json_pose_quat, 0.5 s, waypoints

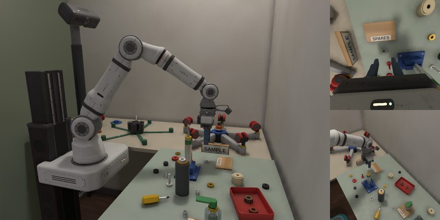R 582 148 108, -1 -1 -100, 0 -100 1, 36. Camera 704 -822 465, -30 93 -22, 95 31 -1
{"arm": {"position": [0.582, 0.148, 0.108], "rotation": [0.005, 1.000, 0.002, -0.006], "gripper": 0.036}}

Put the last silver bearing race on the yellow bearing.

{"arm": {"position": [0.583, 0.152, 0.015], "rotation": [0.004, 1.000, 0.002, -0.004]}}
